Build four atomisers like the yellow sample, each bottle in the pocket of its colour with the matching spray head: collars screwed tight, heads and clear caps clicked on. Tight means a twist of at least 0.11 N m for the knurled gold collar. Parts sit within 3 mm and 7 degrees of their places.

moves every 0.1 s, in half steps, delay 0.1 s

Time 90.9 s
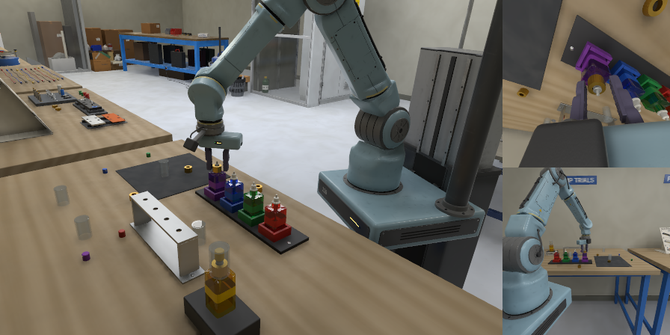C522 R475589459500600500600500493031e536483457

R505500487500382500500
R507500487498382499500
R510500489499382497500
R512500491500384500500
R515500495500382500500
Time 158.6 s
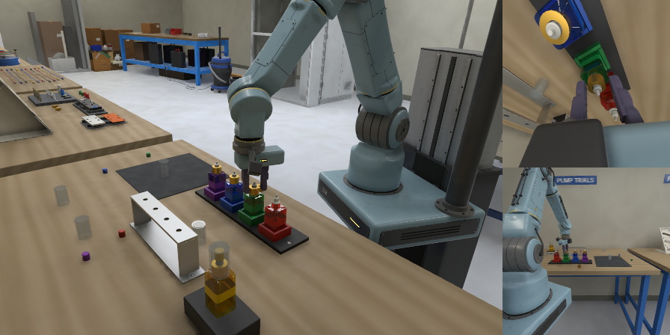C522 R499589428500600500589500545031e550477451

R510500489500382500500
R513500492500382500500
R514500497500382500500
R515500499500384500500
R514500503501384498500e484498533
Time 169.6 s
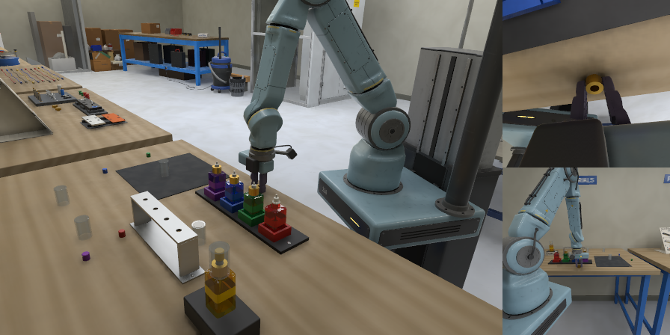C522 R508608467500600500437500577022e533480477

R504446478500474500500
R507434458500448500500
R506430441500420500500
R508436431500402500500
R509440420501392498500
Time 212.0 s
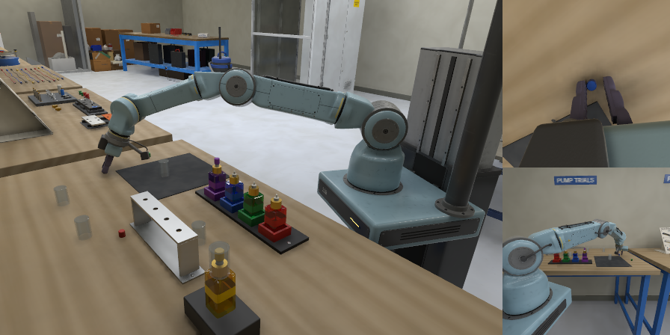C522 R390608494457589485467500594024e491544499

R500500500500500500484
hold
hold
hold
hold
hold
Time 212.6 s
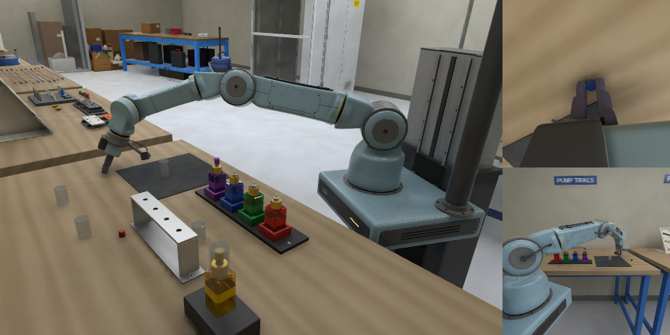C522 R390608494457589485467500594013e491544499

hold
hold
R503486499
R508474494500498500500
R526466486500496500500
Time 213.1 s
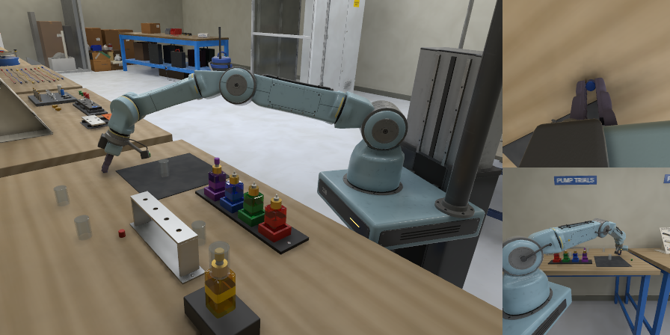C522 R390606494457589485467500594012e491543499

R544466478500494500500
R561464471500490500500e538404520
R575466463500484500500
R585466458500478500500
R591466452501472498500
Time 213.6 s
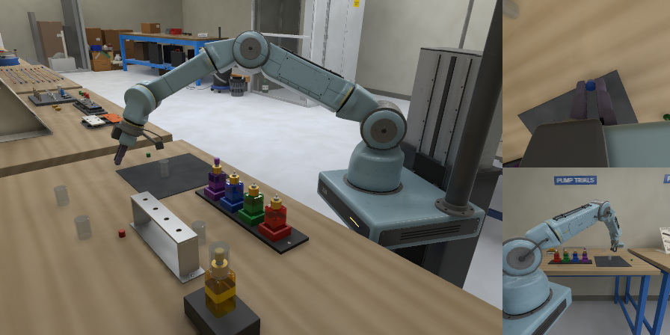C522 R405596486458589481458500591012e500521503

R594468451501464498500
R596470451499456497500
R598472452498452499500
R598474450498446499500
R601472449501440498500
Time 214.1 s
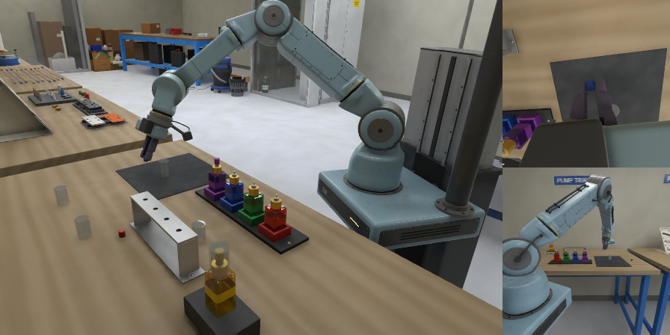C522 R432588473468589467428499569012e514502510

R600474451501434498500
R600476451499434497500
R598478452498438499500
R598478452498444499500
R600480453501450498500
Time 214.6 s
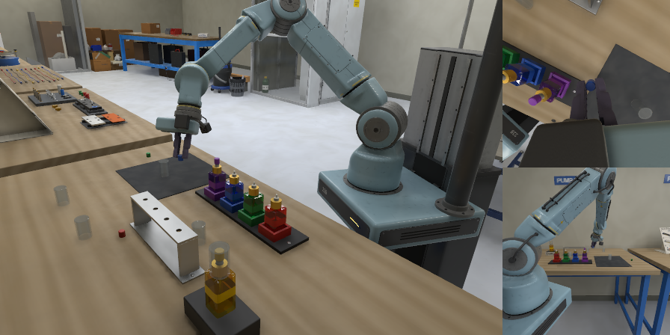C522 R459581459491589455402499517012e523495518

R599482455501456498500
R597486454498462499500
R589490458498468499500
R577496464501476498500
R557502471501482498500e505496498
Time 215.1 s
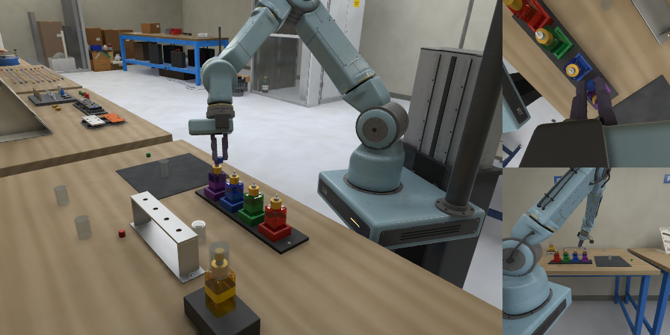C522 R485578447508589456402499482012e530489518

R534506482498488499500e497504503
R515508495498494499500
R505506498
R501504498500498500500
hold
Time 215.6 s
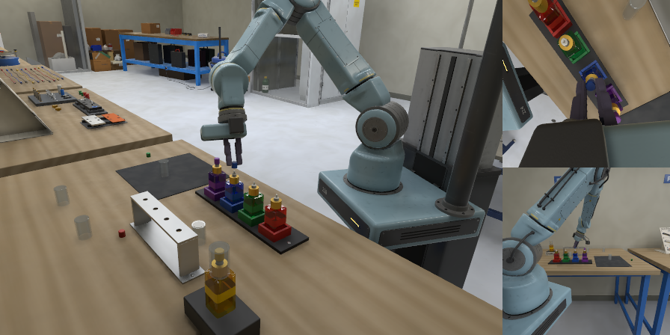C522 R492579444512589456403500474012e531488517

hold
R500504500
R501510498
R501512498
R500512500
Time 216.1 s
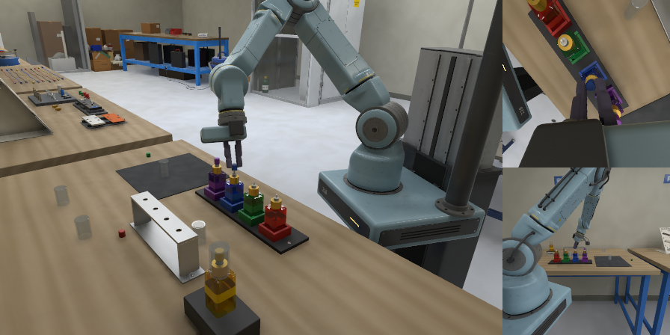C522 R492581444512589456404500474012e530489517

R499512502
R500512500
R501516498
R501520498
hold
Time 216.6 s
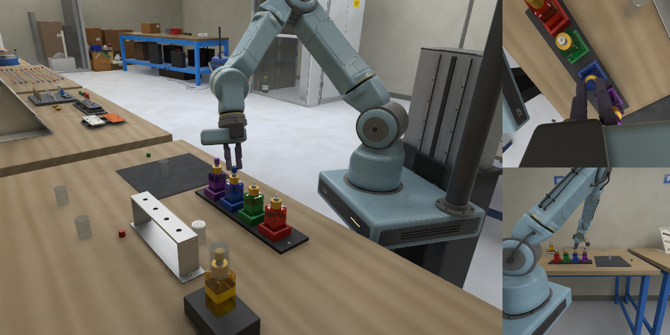C522 R492583444511589456404499474012e529490517

hold
R501506498
R501500498
R501494498
R500492500
R500492500
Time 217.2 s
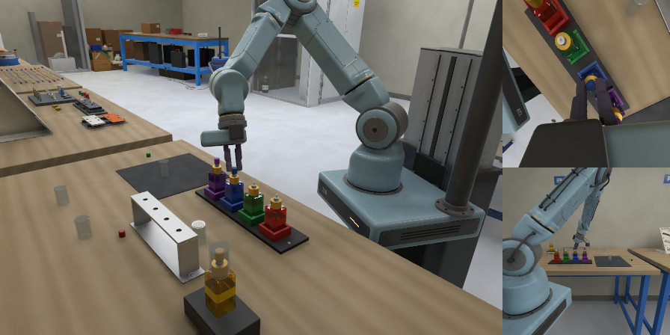C522 R492583444512589456404500474012e529490517

R500496500
hold
hold
R499506502
R499510502500500500511
hold
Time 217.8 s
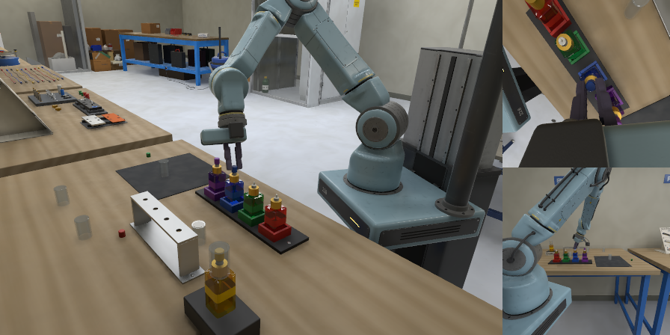C522 R492582444512589456404500474012e529490517

R502502501
hold
hold
hold
R502486501
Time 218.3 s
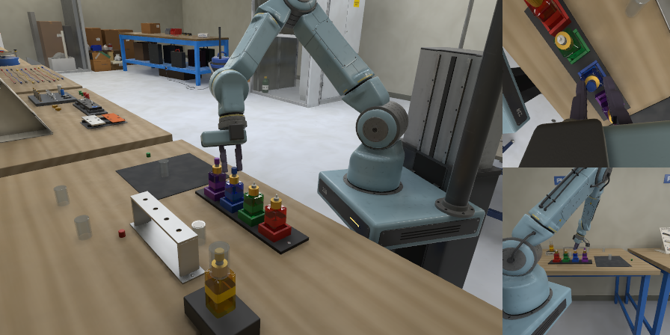C522 R492583444512589456404500474024e529490517

R501474503
R485470518500504500500
R464472536502510501500
R444484556504518501500
R431496569504524499500
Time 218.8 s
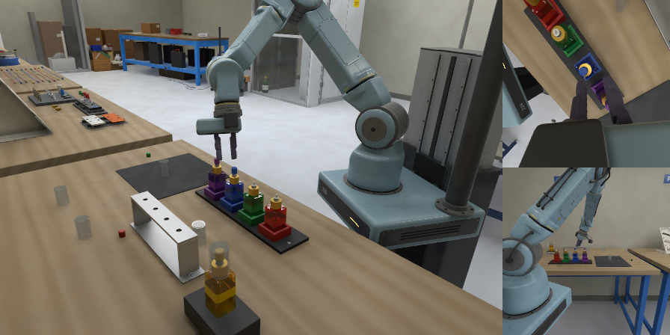C522 R487576450509590456402499479024e532488519

R422506574504534499500
R422510574506542500500
R424512575508550501500
R424516575509558499500
R424520577511568498500
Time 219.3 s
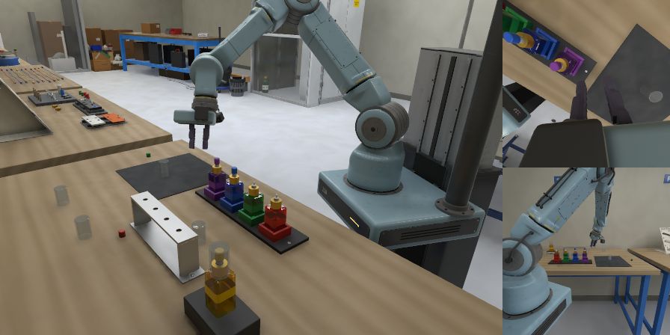C522 R466579470494592461401500517024e532489522

R424520577512578496500
R424520577513586494500
R426522577513592492500
R428524576510594491500
R427526578508594490500
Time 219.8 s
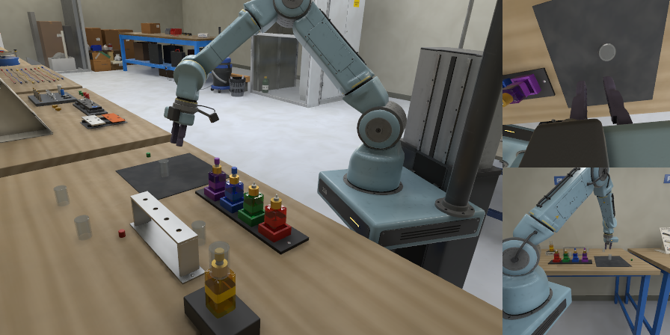C522 R446584492478596483442501582024e526490512

R427528578507588487500
R429528574504580489500
R431530573503572491500
R431532573501564490500
R437534564501550492500
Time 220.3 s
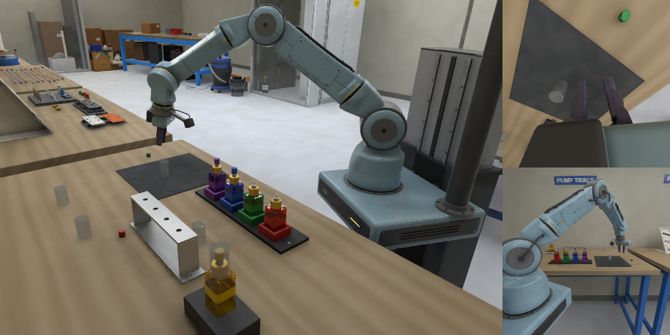C522 R427592513484599502515500599024e510504503

R442534562499542496500
R451532553499534496500
R459530545499528496500
R471526528499520497500
R484522515498514499500
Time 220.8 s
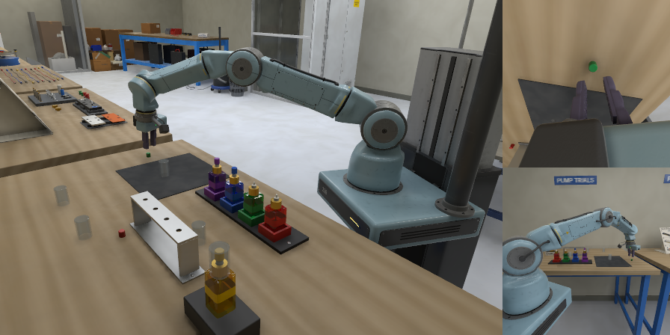C522 R413601527491599505547500588024e496530506

R493512508
hold
hold
R500512500
R502522501
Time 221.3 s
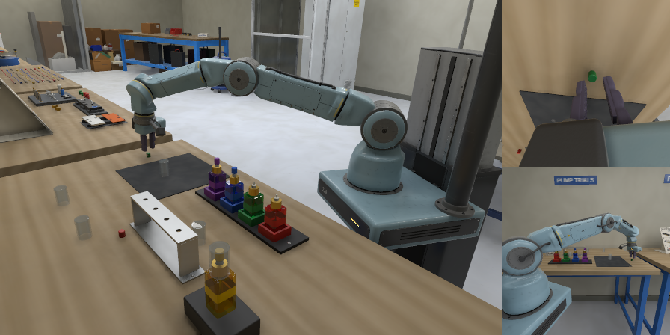C522 R412603529491599505551500586024e494537507

R502522501
R501514503
R499512502
R500510500
R500504500
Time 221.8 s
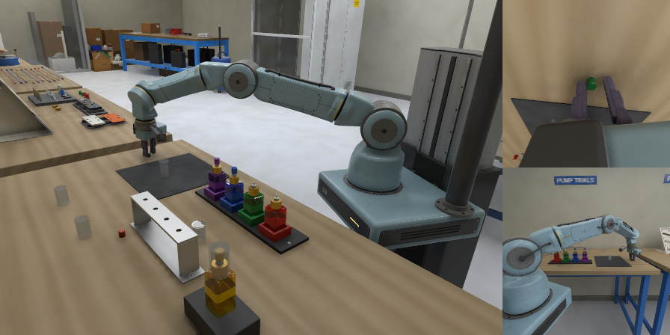C522 R412608529491599505551500586024e494539507

hold
R500500500500502500484
R500500500
hold
hold
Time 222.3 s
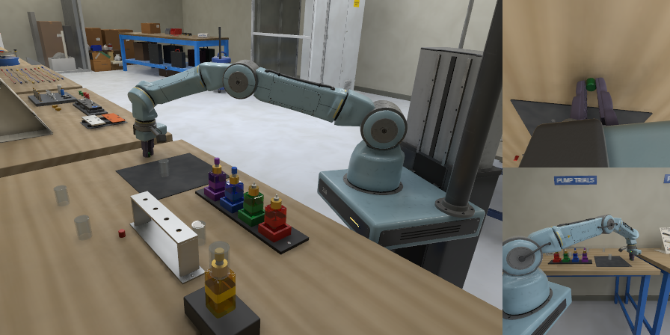C522 R412608529491599505552500586013e494539507

hold
hold
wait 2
R503488499
R506474494500498500500
R522464474500494500500
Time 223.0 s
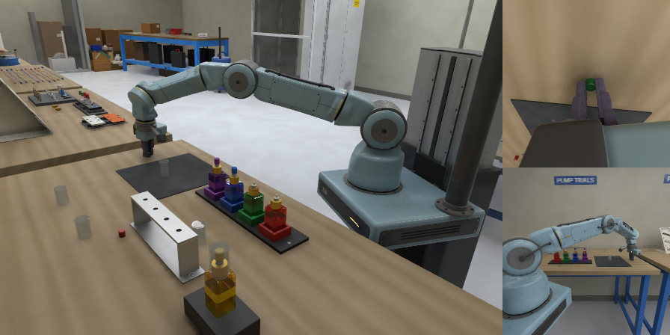C522 R412607529491599505552500586012e494538507

R540462455500492500500e531406484
R555458441502486501500e542392479
R564460434500480500500
R567462424499472497500
R570464423501466498500
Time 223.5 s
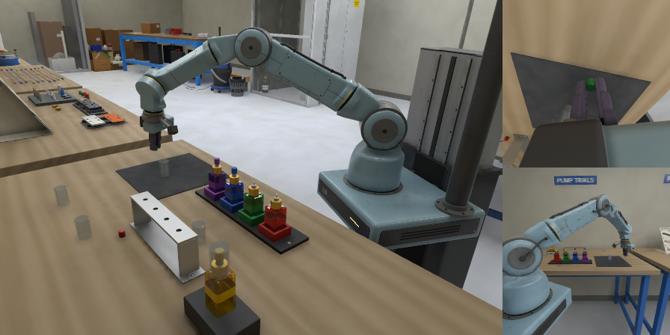C522 R424597517490599505542500591012e503514502

R571466421500458500500
R573466422498454499500
R573468422499446497500
R573470420501438498500
R571472419500432500500
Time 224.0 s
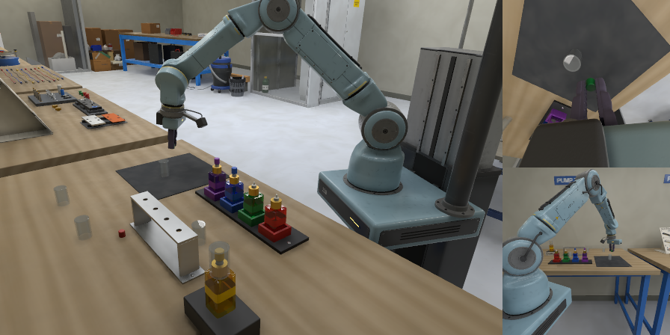C522 R443588495489599500502500600012e518493496

R571472421500428500500
R573474420501420498500
R573476420499418497500
R575476421499418497500
R575478421500422500500
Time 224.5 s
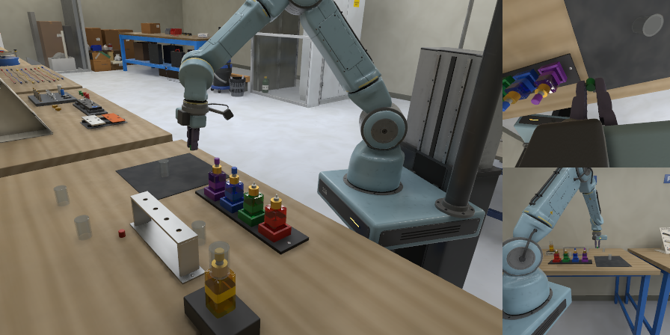C522 R463580473492599494436500577012e531482494

R573480420500430500500
R573482420499436497500e529482491
R575484421499444497500e525484490
R575488421500450500500
R574494418500458500500
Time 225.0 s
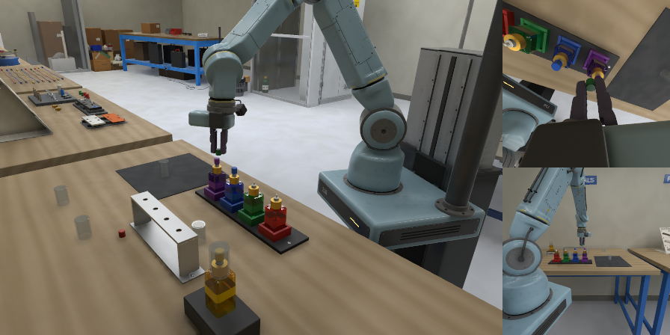C522 R484575451498599490402500522012e541476491

R573502422499464497500
R563510431498470499500
R549520445500476500500
R531524467500484500500
R514522484500490500500
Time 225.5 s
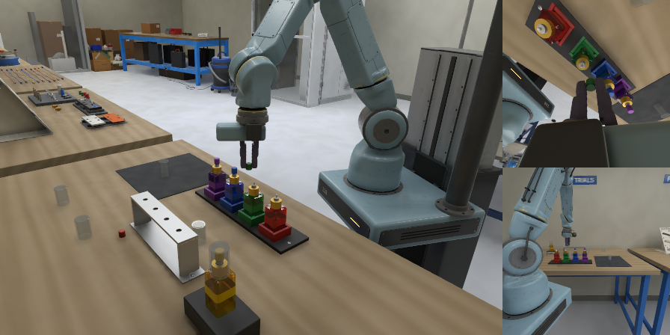C522 R502576431501599490401500489012e543474484

R506514496
hold
R500502500
hold
hold
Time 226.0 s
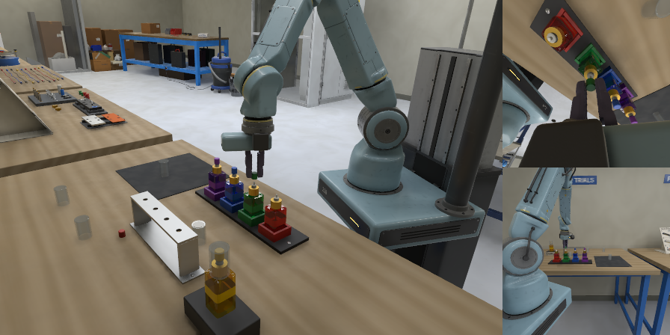C522 R504580429501599490401500485012e541475482

hold
R499506502
R499512502
R499514502
R500512500
R500512500
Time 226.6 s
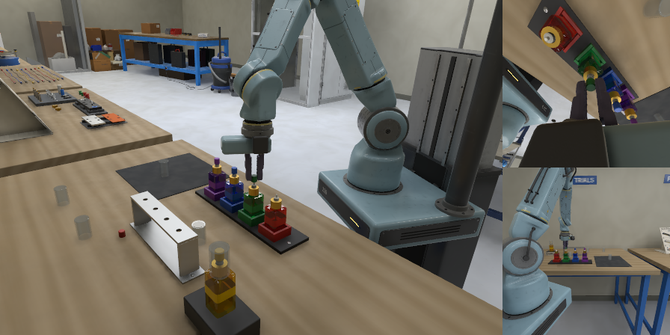C522 R504582430501599490401500485012e540476482

R500512500
R500512500
R500518500
hold
hold
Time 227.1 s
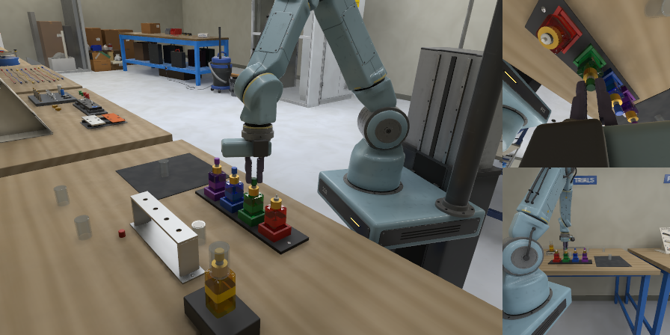C522 R504583430501599490401499485012e539476481

R500508500
R500502500
R500498500
R500494500
R500492500
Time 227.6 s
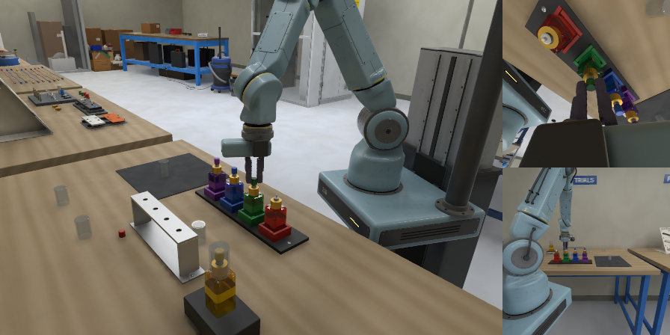C522 R504583430501599490401500485012e539476482

hold
hold
hold
R500504500
R500508500500500500511
hold
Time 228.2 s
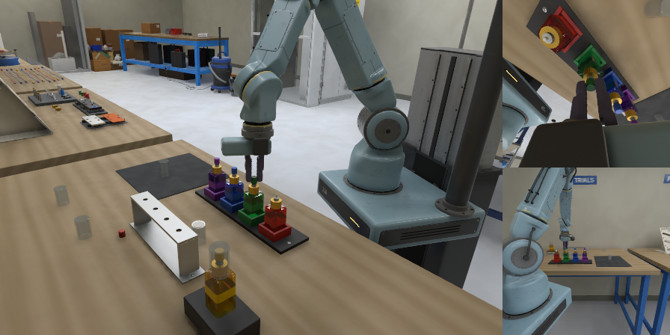C522 R504583430501599490401500485012e540476482

hold
hold
hold
hold
R503488499
R501472498
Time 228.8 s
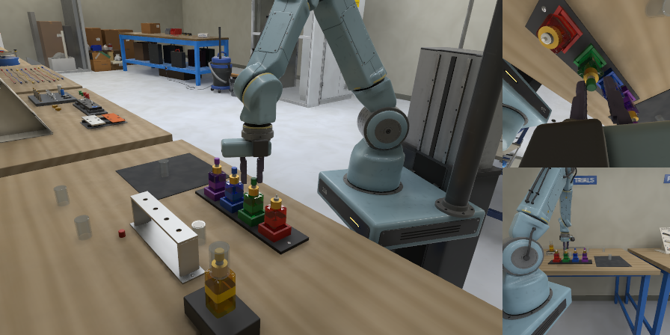C522 R504583430501599490401500485024e539476482

R479460494500502500500
R451454489500504500500
R426454482501508498500
R411458477503514499500
R401468473502518501500
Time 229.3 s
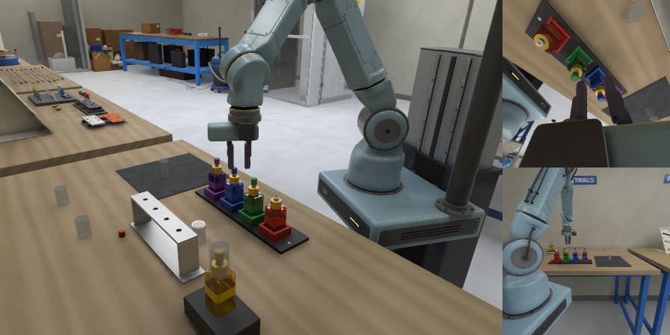C522 R494573427501599490401500488024e539476482

R397474474502522501500
R399484474504526501500
R397492472504532501500
R396504471504536499500e434562457
R396516476504540499500e434572453
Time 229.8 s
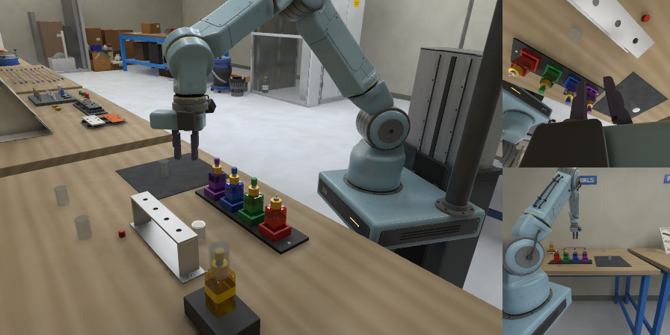C522 R467566420499600493401500511024e525487474

R400532477504540499500e436580447
R409546476504540499500e441588445
R419566477504536499500
R432582482504532499500
R449590488504528501500
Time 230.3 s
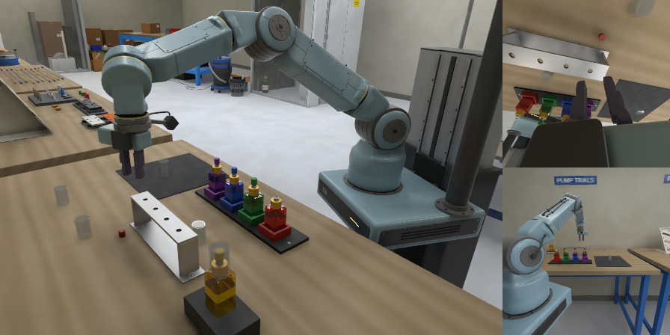C522 R441576414500600497411501546024e508510460

R465594492502524501500
R480584495500518500500
R490570499500514500500
R496546499500510500500
R499530497502506501500
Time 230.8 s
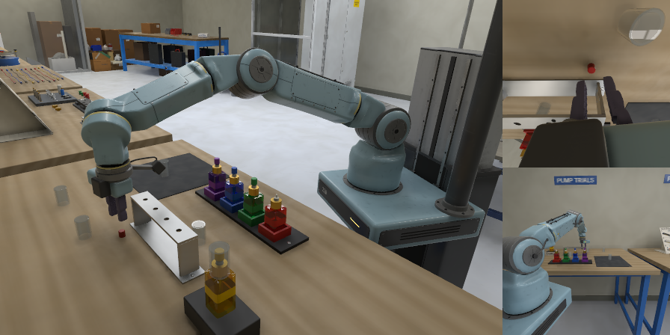C522 R432599412500600499422500563024e500528453

R500514500
hold
hold
hold
R500510500
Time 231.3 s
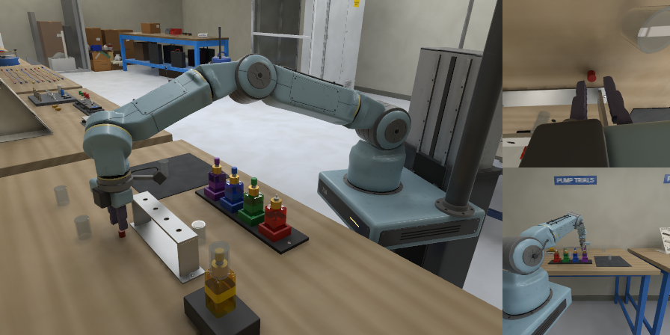C522 R432603411499600500424499565024e499531452

R502520501
R502522501499500497500
R497514501
R497512501
R500510500
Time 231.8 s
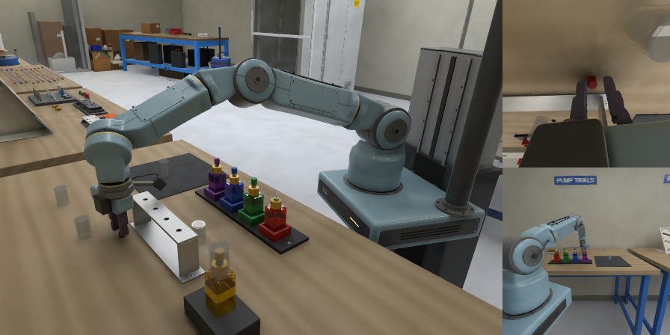C522 R432607412501600500424501565024e499533452

hold
hold
R500500500500500500484
hold
hold
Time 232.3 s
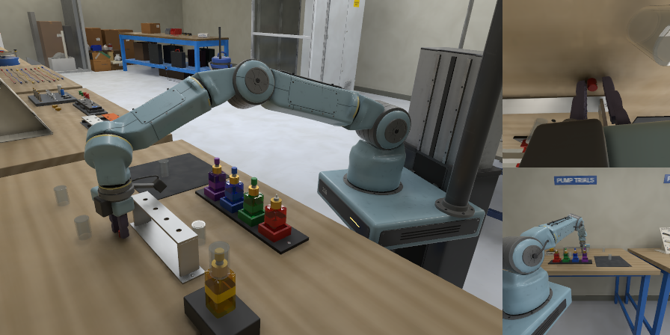C522 R432608412500600500424501565018e498534452

hold
hold
hold
hold
hold
R500484500
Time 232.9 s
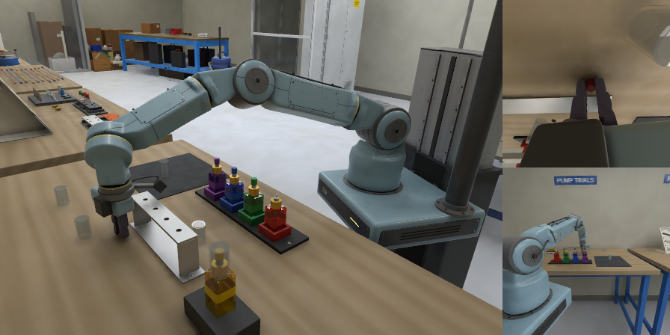C522 R432608412501600500424501565012e498534452

R500466500
R502438501500504500500
R506418500500508500500
R518406502502514501500
R529406502502524501500
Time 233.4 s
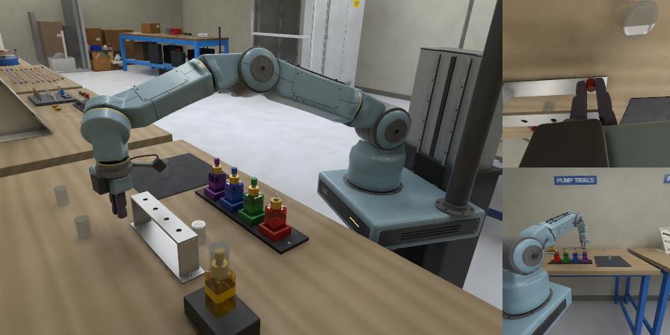C522 R433593412500600500427500568012e501527453

R544410501500534500500e536422517
R559418502500540500500
R573432503500550500500
R585446501500560500500
R592460503500570500500
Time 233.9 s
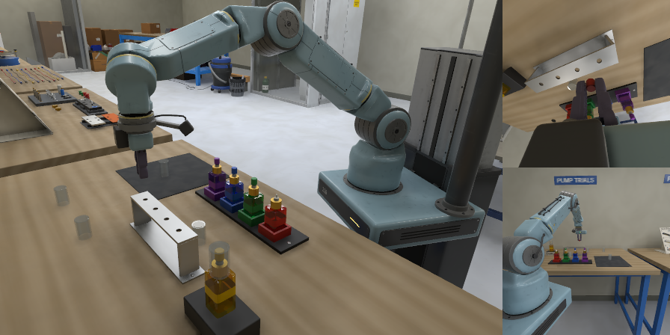C522 R448572412499600500459500591012e513504457

R599472503501578498500
R599486503501584498500
R595496502500586500500
R597502503500586500500
R599508503500582500500
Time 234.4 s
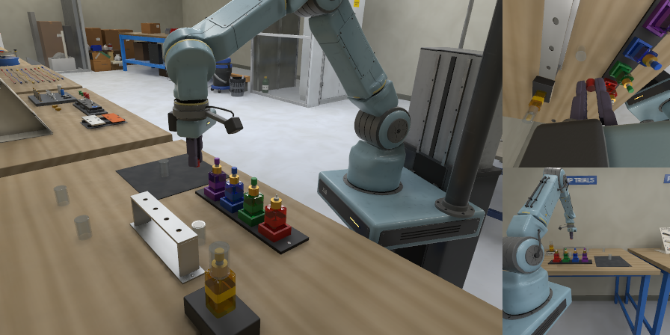C522 R475566413500600500534500594012e533484458

R599516503500576500500
R598522505500570500500
R594528504500560500500
R588532504501550498500
R575534504501540498500
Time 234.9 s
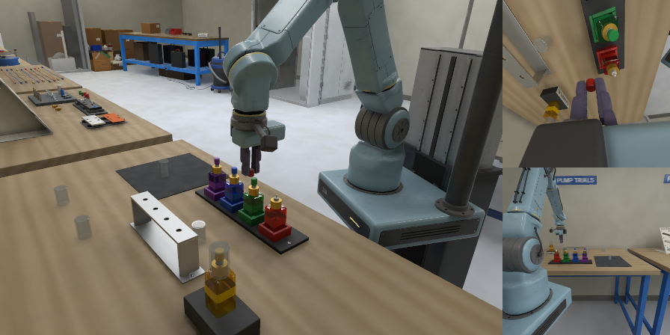C522 R501572414500600500584500554012e551474457

R557532501500532500500
R536526500500522500500
R516520502500512500500
R504512499500506500500
R503504499
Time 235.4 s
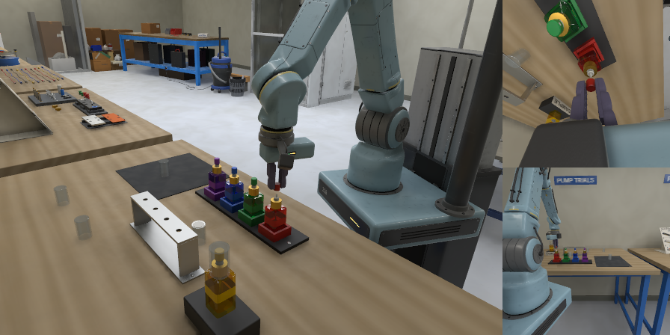C522 R512579414500600500594500534012e557473455

hold
hold
R500502500
hold
hold
R499504502
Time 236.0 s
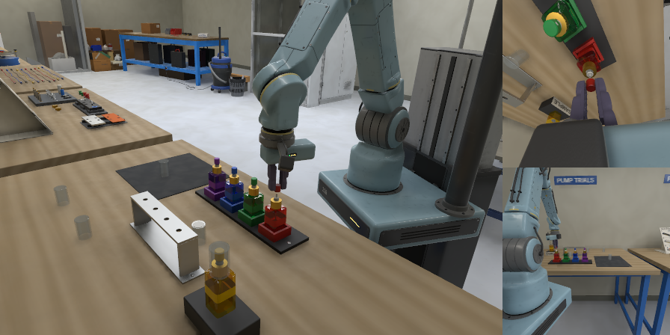C522 R513580414500600500594500533012e556473455

R499512504
R499514502
R500512500
R500510500
R500510500
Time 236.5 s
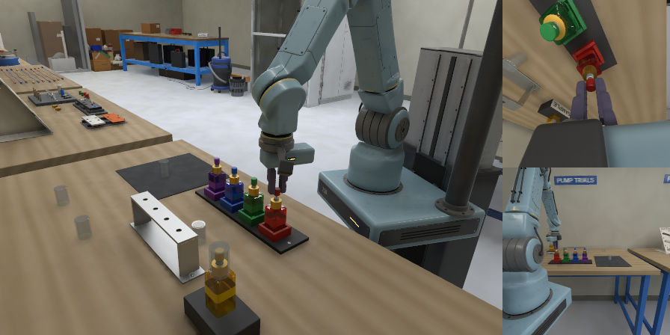C522 R513582415500600500594500533012e555474454

R500514500
R500516500
R500518500
R500516500
R500510500
R500504500
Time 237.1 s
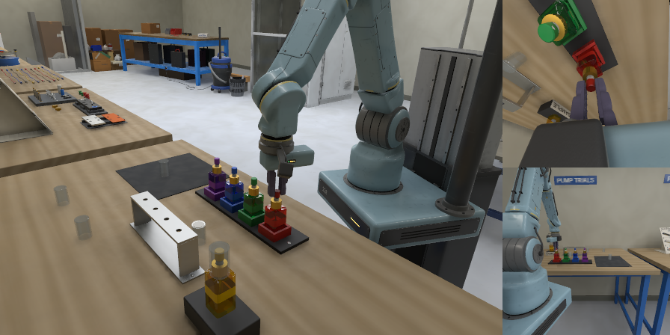C522 R512583415500600500594500533012e555474453

R500498500500500500500
R500494500
hold
R499496502
hold
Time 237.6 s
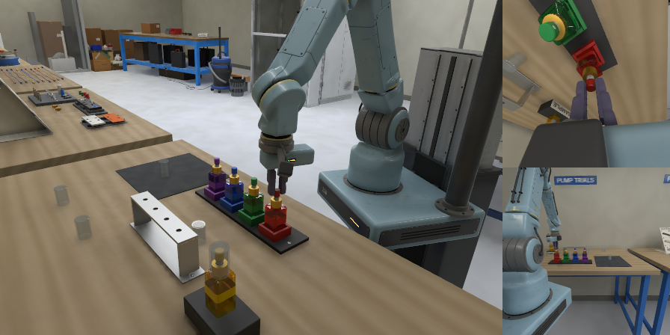C522 R513583415500600500594500533012e555474454

R500498500
hold
hold
hold
R500504500
R500506500500500500511
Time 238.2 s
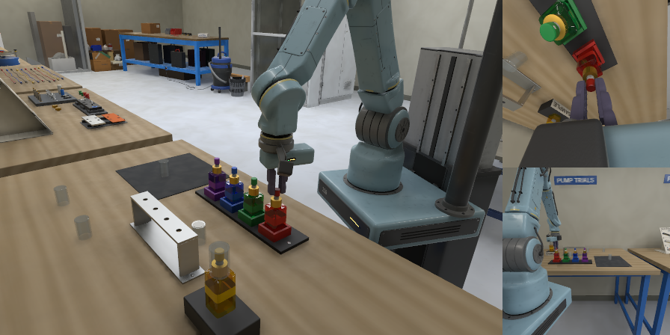C522 R512582415500600500594500533012e555474454

hold
R500502500
hold
hold
hold
